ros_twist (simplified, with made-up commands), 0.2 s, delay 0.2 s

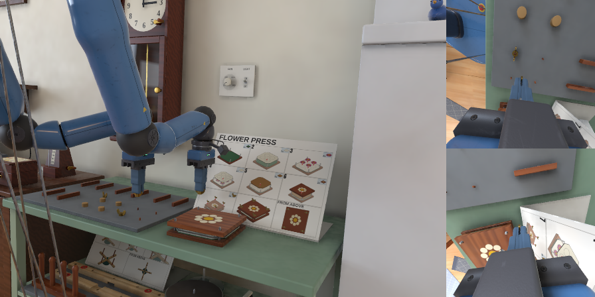R 555 -195 839, 0 0 -100, 100 3 0, 2. L 406 -64 839, 0 0 -100, 100 1 0, 2. Base. Camera -422 -801 1105, 87 47 -12, 48 -88 5

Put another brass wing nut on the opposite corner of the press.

right_twist: {linear: {x: 0.000, y: 0.000, z: 0.000}, angular: {x: 0.00, y: 0.00, z: 0.00}}
right_gripper: {position: 0.000}
left_twist: {linear: {x: 0.000, y: 0.000, z: 0.000}, angular: {x: 0.00, y: 0.00, z: 0.00}}
left_gripper: {position: 0.000}
cmd_vel: {linear: {x: 0.000, y: 0.000}, angular: {z: 0.00}}
